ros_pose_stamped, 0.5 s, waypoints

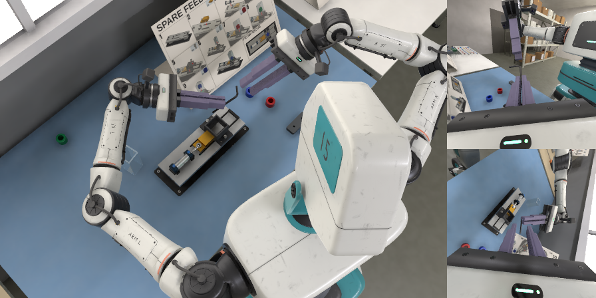R 423 -115 254, 19 70 -69, 52 52 67, 28. L 445 -41 199, -52 -84 -17, -84 47 25, 5. Base. Camera 0 277 1197, 30 -24 -92, -53 -85 4
right_pose: {position: {x: 0.4226, y: -0.1145, z: 0.2540}, orientation: {x: -0.290, y: -0.872, z: -0.393, w: 0.020}}
right_gripper: {position: 0.0283}
left_pose: {position: {x: 0.4446, y: -0.0414, z: 0.1994}, orientation: {x: 0.455, y: -0.616, z: 0.237, w: 0.597}}
left_gripper: {position: 0.0046}
base: {forward: 0.0000, left: 0.0000, turn_left: 0.000}

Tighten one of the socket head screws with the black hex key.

right_pose: {position: {x: 0.4322, y: -0.0751, z: 0.2167}, orientation: {x: -0.277, y: -0.878, z: -0.390, w: 0.016}}
left_pose: {position: {x: 0.4448, y: -0.0414, z: 0.1992}, orientation: {x: 0.456, y: -0.616, z: 0.237, w: 0.597}}
left_gripper: {position: 0.0004}
base: {forward: 0.0004, left: -0.0001, turn_left: 0.000}
